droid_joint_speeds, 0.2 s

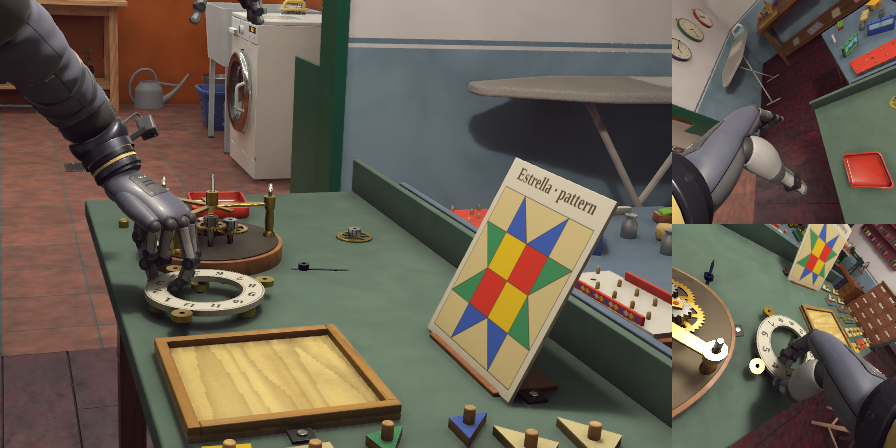R joints 37 88 -79 134 22 -83 124, 333 -436 827, 0 -3 -100, 51 -86 3, 19, tips 15 30 124, 23 64 125, 6 64 126, -10 43 56, -22 42 51. L joints 84 6 -61 77 43 -98 57, 630 -25 1109, 0 0 -100, -100 0 0, 96, tips 15 12 123, 21 -106 124, 4 -106 125, -13 -107 122, -28 -104 102. Torso joints 695. Base. Camera -137 -1465 1230, 55 79 -28, 83 -56 5

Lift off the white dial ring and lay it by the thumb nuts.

[-0.02, -0.02, -0.01, -0.04, -0.03, 0.03, 0.01, 0.96, 0.000, 0.000, 0.000, 0.000, 0.000, 0.000, 0.000, 0.000, 0.000, 0.000, 0.000, 0.000, 0.000, 0.000, 0.000, 0.00, 0.00, 0.00, -0.01, 0.00, 0.00, 0.00, 0.00, 0.000, 0.000, 0.000, 0.000, 0.000, 0.000, 0.000, 0.000, 0.000, 0.000, 0.000, 0.000, 0.000, 0.000, 0.000, 0.000, 0.000, 0.000, 0.00]
